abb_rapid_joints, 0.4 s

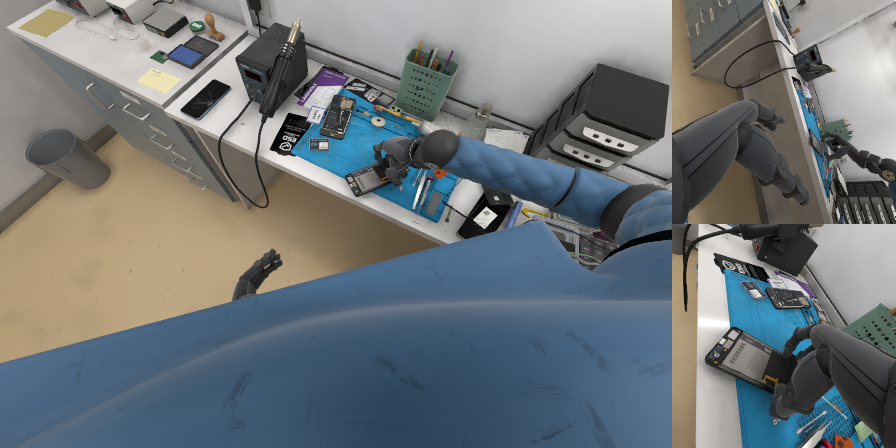R joints 25 49 -50 107 21 -56 51, 469 -255 777, -2 5 -100, 100 7 -1, 26, tips 17 18 107, 27 75 109, 6 45 63, -13 42 57. L joints -21 33 -40 100 20 21 99, 266 69 787, 24 -97 8, -91 -19 37, 96, tips 17 13 122, 29 -106 124, 6 -107 125, -18 -107 121. Torso joints 391. Head -15 66. Camera 103 -16 1371, 39 -10 -91, -26 -97 0
T_ROB_R: MoveAbsJ [24.9,49.1,-50.2,107.0,21.1,-55.5,51.5], vmax, fine, tool0;
T_ROB_R: g_MoveTo 26.2;
T_ROB_R: Set_thumb [16.6,17.6,107.5];
T_ROB_R: Set_index [26.6,75.5,109.3];
T_ROB_R: Set_middle [5.6,45.2,63.4];
T_ROB_R: Set_ring [-13.5,42.1,56.7];
T_ROB_L: MoveAbsJ [-20.8,32.6,-40.4,99.8,19.7,21.1,98.9], vmax, fine, tool0;
T_ROB_L: g_MoveTo 96.0;
T_ROB_L: Set_thumb [16.8,12.6,122.0];
T_ROB_L: Set_index [29.1,-105.9,123.5];
T_ROB_L: Set_middle [5.6,-106.9,124.6];
T_ROB_L: Set_ring [-18.0,-107.0,121.0];
Set_torso [391.4];
Set_head [-15.0,66.1];

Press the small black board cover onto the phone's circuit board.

T_ROB_R: MoveAbsJ [24.1,48.1,-50.5,105.3,19.1,-54.3,51.6], vmax, fine, tool0;
T_ROB_R: g_MoveTo 11.2;
T_ROB_R: Set_thumb [17.2,22.0,106.6];
T_ROB_R: Set_index [26.6,70.5,108.0];
T_ROB_R: Set_middle [5.6,45.2,63.3];
T_ROB_R: Set_ring [-13.3,41.4,57.0];
Set_head [-15.1,66.1];
